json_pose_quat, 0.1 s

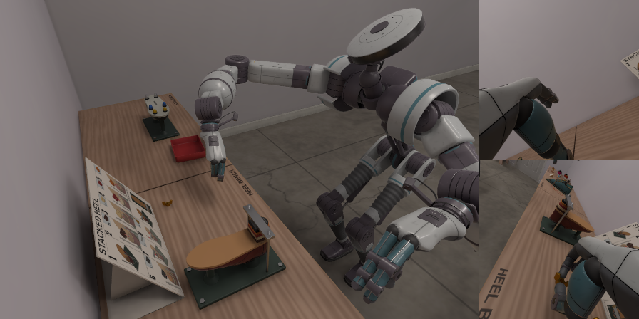R 769 -89 97, 4 -1 -100, 36 93 1, 2, tips 25 41 132, 27 72 135, 9 55 79. L 743 561 280, 61 10 -78, -78 -11 -62, 119, tips 21 14 152, 30 -130 154, 6 -130 154. Base. Camera 1097 731 761, -38 -74 -56, -88 47 -3
{"right": {"position": [0.769, -0.089, 0.097], "rotation": [0.022, 0.181, 0.983, 0.001], "gripper": 0.002, "thumb": [0.025, 0.041, 0.132], "index": [0.027, 0.072, 0.135], "middle": [0.009, 0.055, 0.079]}, "left": {"position": [0.743, 0.561, 0.280], "rotation": [0.251, -0.715, 0.617, -0.213], "gripper": 0.119, "thumb": [0.021, 0.014, 0.152], "index": [0.030, -0.130, 0.154], "middle": [0.006, -0.130, 0.154]}, "base": [0.000, 0.000, 0.000]}

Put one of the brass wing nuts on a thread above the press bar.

{"right": {"position": [0.774, -0.038, 0.121], "rotation": [0.025, 0.304, 0.952, 0.001], "gripper": 0.000, "thumb": [0.025, 0.047, 0.130], "index": [0.028, 0.067, 0.133]}, "left": {"position": [0.743, 0.562, 0.280], "thumb": [0.021, 0.013, 0.152]}}
